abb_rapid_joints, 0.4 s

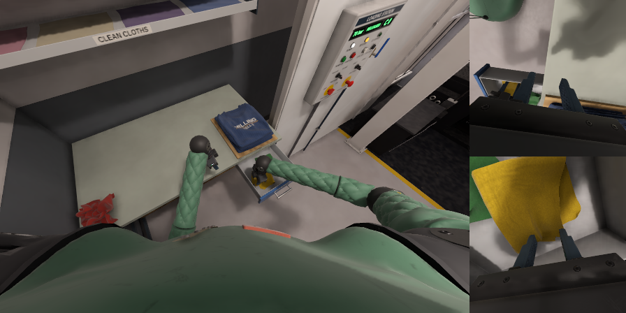R joints 27 40 -71 103 41 -74 -46, 530 -144 727, -2 6 -100, -96 -29 0, 42. L joints -4 0 -11 120 10 -108 -48, 547 109 907, 10 -19 -98, 89 45 0, 45. Torso joints 920. Base. Head 0 58. Camera 128 -3 1665, 52 0 -85, 0 -100 0
T_ROB_R: MoveAbsJ [26.9,39.9,-71.5,102.7,41.5,-73.5,-46.2], vmax, fine, tool0;
T_ROB_R: g_MoveTo 42.2;
T_ROB_L: MoveAbsJ [-4.4,0.4,-11.2,120.4,9.6,-107.8,-48.3], vmax, fine, tool0;
T_ROB_L: g_MoveTo 45.1;
Set_torso [920.4];
Set_base [0.0,0.0,0.0];
Set_head [-0.1,58.0];

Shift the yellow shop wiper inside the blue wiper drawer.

T_ROB_R: MoveAbsJ [26.3,39.1,-71.8,100.4,40.9,-71.8,-47.0], vmax, fine, tool0;
Set_head [-0.2,57.9];
